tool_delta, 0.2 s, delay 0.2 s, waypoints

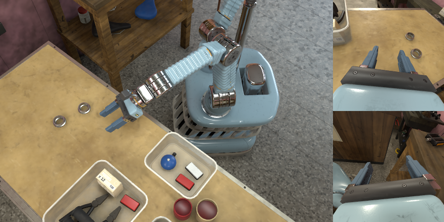R -46 1024 1306, -68 45 -59, -74 -38 56, 94. L -210 975 545, -81 47 -36, -40 1 92, 56. Camera 1961, -1 86 51, 100 1 0

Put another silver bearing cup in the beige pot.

R500500500 L502588541484500507500
